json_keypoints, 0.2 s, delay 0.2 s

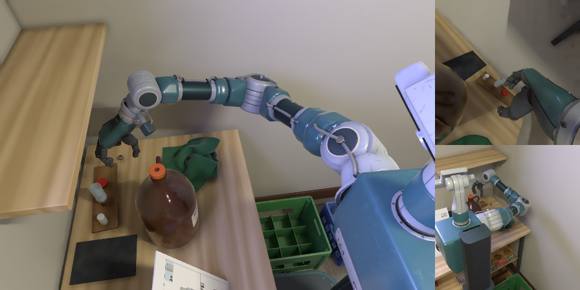R 582 -348 975, 0 1 -100, 96 28 0, 52, tips 15 13 124, 24 80 125, 7 80 125, -10 40 66, -22 39 60. Base. Camera 353 155 1620, -4 -63 -78, -100 9 -1
{"arm": {"points": [581.8, -349.1, 1095.2, 547.5, -358.2, 975.1, 616.3, -338.0, 975.3], "thumb": [14.9, 13.5, 124.0], "index": [23.8, 80.1, 125.3], "middle": [6.6, 80.2, 124.9], "ring": [-10.3, 40.3, 65.7], "little": [-21.6, 38.8, 59.6]}, "base": [0.0, 0.0, 0.000]}

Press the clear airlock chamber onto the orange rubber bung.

{"arm": {"points": [659.3, -335.8, 1054.6, 626.0, -346.9, 934.3, 694.3, -324.2, 934.8], "thumb": [14.8, 13.6, 124.0], "index": [23.7, 80.2, 125.4], "middle": [6.6, 80.4, 124.9], "ring": [-10.3, 40.3, 65.1], "little": [-21.4, 38.8, 59.7]}, "base": [0.0, 0.1, 0.000]}
